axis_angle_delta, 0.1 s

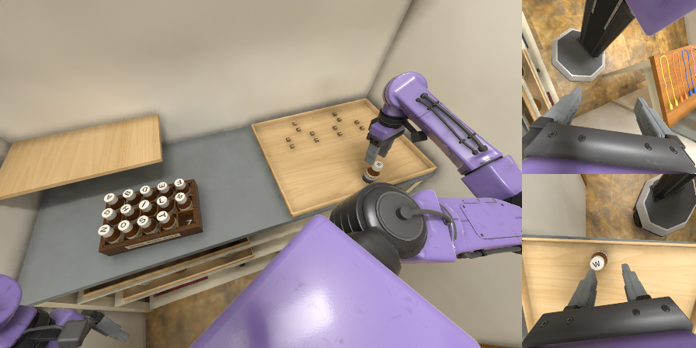R 153 -602 137, -17 5 -99, 22 98 1, 46. L 239 200 165, -50 1 -86, -54 77 32, 94. Base. Head -44 55. Camera 102 -50 641, 41 -40 -82, -69 -72 0

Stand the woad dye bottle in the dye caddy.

right position: -2.1 -2.0 -1.2; rotation: -0.27 0.39 -0.88 0.9
left position: 0.0 0.0 0.0
base: 0.0 0.0 0.0
